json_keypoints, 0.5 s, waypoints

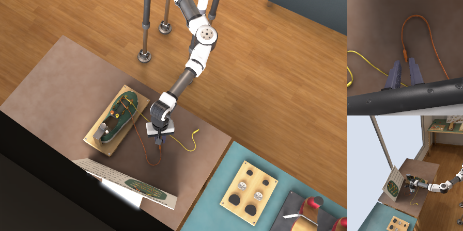R 849 323 35, 20 16 -97, 61 -79 0, 18. Base. Camera 1322 504 1699, -34 -10 -93, -48 87 8
{"arm": {"points": [825.0, 304.0, 151.6, 836.9, 337.9, 35.6, 860.2, 307.5, 35.4]}, "base": [0.0, 0.0, 0.000]}

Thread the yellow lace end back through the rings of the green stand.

{"arm": {"points": [692.6, 376.7, 148.1, 742.6, 444.7, 59.2, 771.8, 403.7, 58.5]}, "base": [-0.1, 0.0, 0.000]}
